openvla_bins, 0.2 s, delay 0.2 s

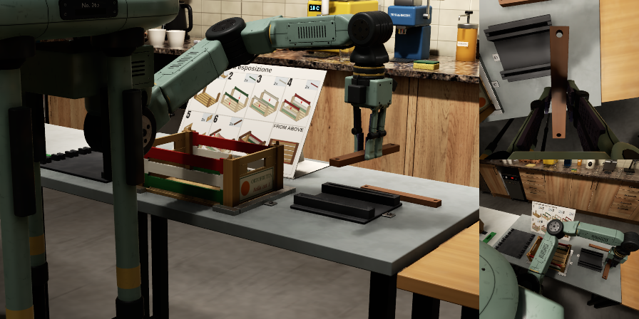R 261 -23 1648, 0 97 24, 68 17 -71, 25. Base. Camera 522, 1 -97 -24

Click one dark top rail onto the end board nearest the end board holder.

97 122 150 128 122 127 1 128 128 128
